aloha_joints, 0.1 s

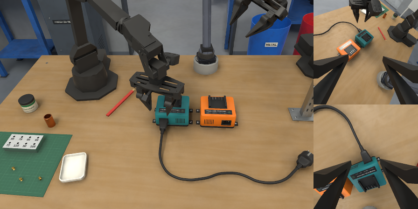R joints 42 11 99 3 70 -110, 347 -197 106, -4 4 -100, -49 -87 -1, 56. L joints 73 -13 107 -2 43 -160, 187 60 262, 21 -65 -73, -83 -51 21, 66. Camera 897 -180 617, -74 -3 -67, 2 100 -7
[1.280, -0.226, 1.871, -0.029, 0.746, -2.791, 1.00, 0.732, 0.189, 1.729, 0.056, 1.228, -1.913, 0.85]

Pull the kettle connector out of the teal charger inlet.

[1.281, -0.227, 1.872, -0.029, 0.746, -2.791, 1.00, 0.774, 0.229, 1.736, -0.018, 1.174, -2.143, 0.85]
